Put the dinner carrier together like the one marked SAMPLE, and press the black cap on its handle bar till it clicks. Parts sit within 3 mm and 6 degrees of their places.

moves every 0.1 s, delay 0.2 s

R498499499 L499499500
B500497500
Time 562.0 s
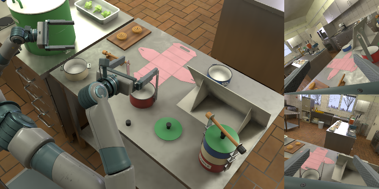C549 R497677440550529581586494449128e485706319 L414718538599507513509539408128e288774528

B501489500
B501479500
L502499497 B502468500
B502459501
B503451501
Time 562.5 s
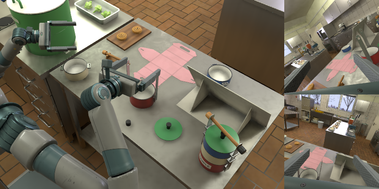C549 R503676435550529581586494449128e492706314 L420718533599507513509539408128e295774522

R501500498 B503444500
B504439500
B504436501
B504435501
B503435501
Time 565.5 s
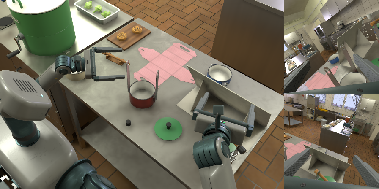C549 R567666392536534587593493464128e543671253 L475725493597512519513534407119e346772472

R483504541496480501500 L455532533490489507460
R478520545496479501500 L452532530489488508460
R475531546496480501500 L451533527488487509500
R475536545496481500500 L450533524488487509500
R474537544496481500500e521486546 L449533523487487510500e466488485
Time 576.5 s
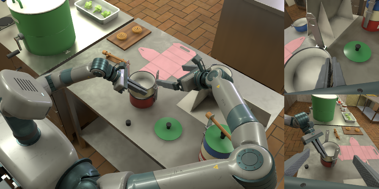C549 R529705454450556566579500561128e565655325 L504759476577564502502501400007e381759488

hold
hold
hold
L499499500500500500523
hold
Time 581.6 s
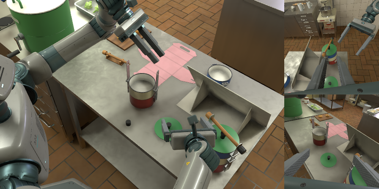C549 R534705390499556583600500501128e485655265 L516666430562564456442500419030e460688512

B491537421
B491536424
B491535427
B492533432
B492530437
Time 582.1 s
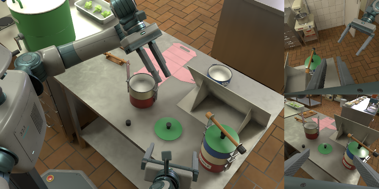C549 R523705362524556579596500471128e439655257 L518666406547564439420500439030e487688500

B493527442
B493524447
B494521454
B495518462
B496515469
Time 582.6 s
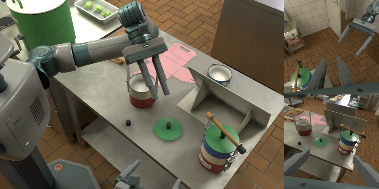C549 R510705344540556572587500451128e405655260 L514666388532564431409500458030e505688487

B497511477
B498507485
hold
hold
hold
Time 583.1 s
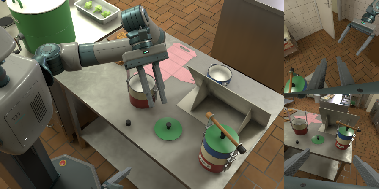C549 R504705339546556569583500445128e394655263 L512666383527564428406500465030e510688482

hold
hold
L500495515500497500500
L501491529499494499500
L503487545499491499500e490488544
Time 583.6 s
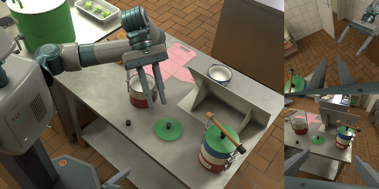C549 R504705339546556569583500445128e394655263 L512666384528564429407500464030e510687482

L504485555499489499500e486485552
L506486562499488499500e483489555
L508489564499488499510
L512497563499488500500
L515503562499489500500
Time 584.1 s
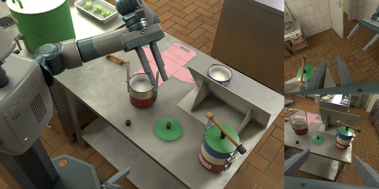C549 R504704339546556569583500445128e394655263 L515660408541562433414501449030e504683504

L519512559499491499500
L522518558499492499500
L523522556500493499500
L524524555500493500500
L524525553500493500500
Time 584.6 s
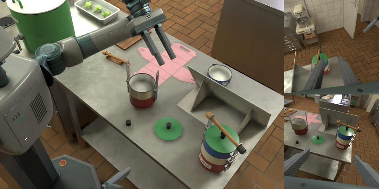C549 R504705339546556569583500445128e394655263 L524666434550560438422501437040e493691528

L525525553500493499500
L525526552500494499500
L525528552500494499500
L526530550499494500500
L527532548499494499500
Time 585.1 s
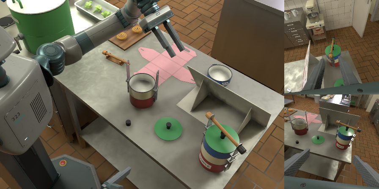C549 R504705339546556569583500445128e394655263 L536678458556560443429501430040e474699549

L527534545500494499500
L528535543500494499500
L528537541500495499500
L529539539500495500500
L530542536500495500500
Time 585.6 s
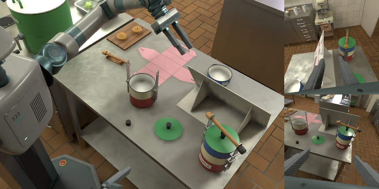C549 R504704339546556569583500445128e394655263 L550694479561559447435501424040e451693564

L530544533500496499500
L531546531500496499500
L531546529500496499500
L530547526500496500500
L530548524500497500500
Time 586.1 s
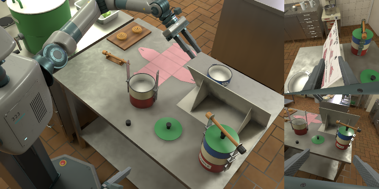C549 R504705339546556569583500445128e394655263 L565714494565558451439500420040e446689566

L531549522500497499500
L531549522500497499500
L531549522500497499500
L531549522500497500500
L530549521500496500500
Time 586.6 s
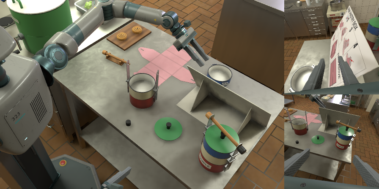C549 R504705339546556569583500445128e394655263 L580737505567558453443500418040e453699563

L530549521
L530548521500497499500e525536480
L530547521500497499500e526536477
L527541518500497499500
L522534515500497499500
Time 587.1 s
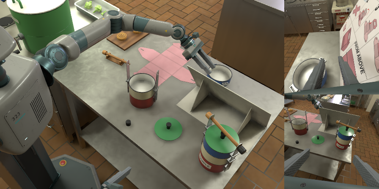C549 R504705339546556569583500445128e394655263 L594760515569558456446500416040e463715555

L513520509
hold
L500500500501499500500
hold
hold
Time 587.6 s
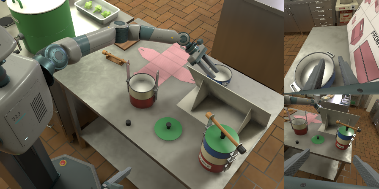C549 R504705339546556569583500445128e394655263 L600770519570557457448500415040e468722550

L502506498
L505514495
L508521493
L508522493
L508522494
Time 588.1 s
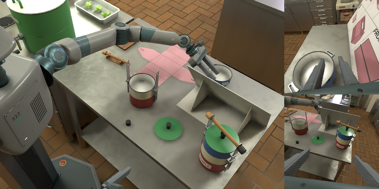C549 R504705339546556569583500445128e394655263 L602774517570557457448500415040e470725547

L507520494
L504513495
hold
L499500499
L498499500500500500460
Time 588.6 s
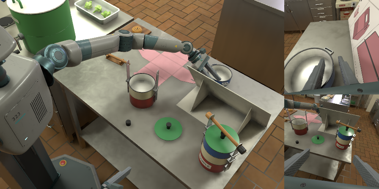C549 R504705339546556569583500445128e394655263 L605782515570557457448500415040e474730542

hold
L499498499
hold
hold
hold
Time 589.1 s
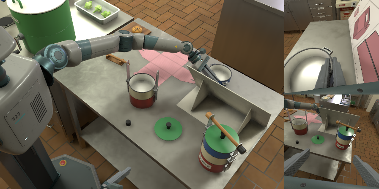C549 R504705339546556569583500445128e394655263 L605783515570558458448500414008e474730541

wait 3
L499497498
hold
L499497498
hold
hold
L498484499
L497469498
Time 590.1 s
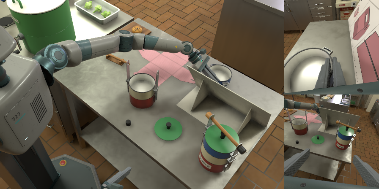C549 R504705339546556569583500445128e394655263 L606782515570558457448499415008e474730541

L496452495501501499500
L494441491501502499500
L493436486500503499500
L491435483500503500500
L488437477500503499500
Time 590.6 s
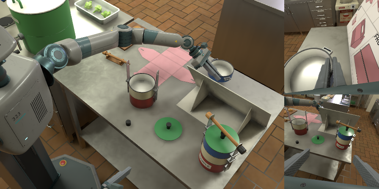C549 R504705339546556569583500445128e394655263 L605766513570558457447500415008e472721547

L485439472500504499500
L481444465500504499500
L479447461500504500500
L478450458500504500500
L477451457500505499500
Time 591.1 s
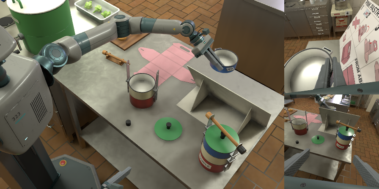C549 R504705339546556569583500445128e394655263 L599739501567557454443500418008e470711551

L477452457500505499500
L476453457500505499500
L476453457500505500500
L475453457500505500500
L471453458500504500500
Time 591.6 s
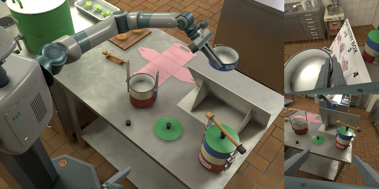C549 R504705339546556569583500445128e394655263 L589718482564557449438500422008e472706549

L467454461500504499500
L460456466500504499500
L455458470500504499500
L449462475500504500500
L446465479500504500500
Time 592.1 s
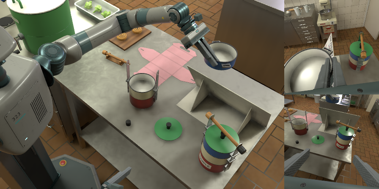C549 R504705339546556569583500445128e394655263 L575699464561557446434500425008e476702547

L444468482500504500500
L444470485500504500500
L449474487e496488506
L459479490500503500500
L474486494
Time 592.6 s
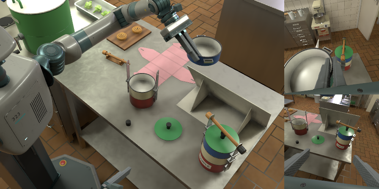C549 R504705339546556569583500445128e394655263 L551684456559557443430500428008e473697550

hold
hold
hold
hold
L498498499501500499500
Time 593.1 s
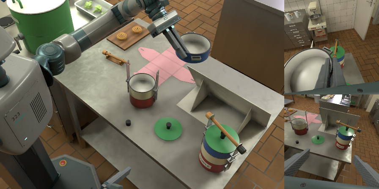C549 R504705339546556569583500445128e394655263 L543680454557557441429499430008e472695550

hold
B500499502
B500496508
B500492517
B501489526
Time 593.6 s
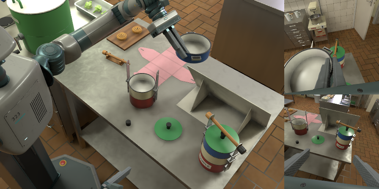C549 R505705339545556569584500445128e395655262 L542680454558557442429500430008e471695551

B501485535
B502481543
B502478550
B502475557
B503472563
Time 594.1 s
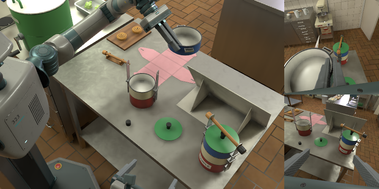C549 R511704350536556575590500457128e415655259 L534680469565557450439500421008e448695556

B503470569
B503468573
B504467576
B504466579
B504465580
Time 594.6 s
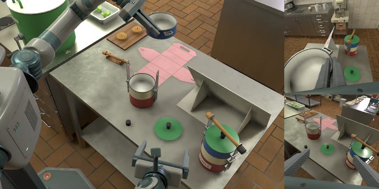C549 R521705374516556581598500481128e452655262 L512680495575557468461500408008e405695556

B504465580
B504465579
B504466577
B504468574
B504470571
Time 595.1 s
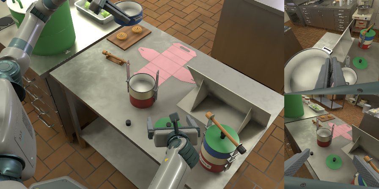C549 R523705404490556582599500512128e492655276 L478680516581557492491500400008e358695542

B503471566
B502474560
B502477553
B502480546
B501483538
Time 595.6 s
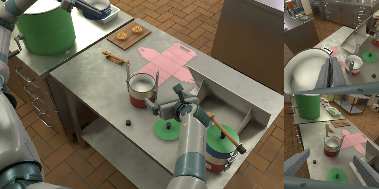C549 R519705428470556577593500537128e519655296 L447680526581557513516500401008e325695522

B501487530
B501491521
B500495512
hold
hold
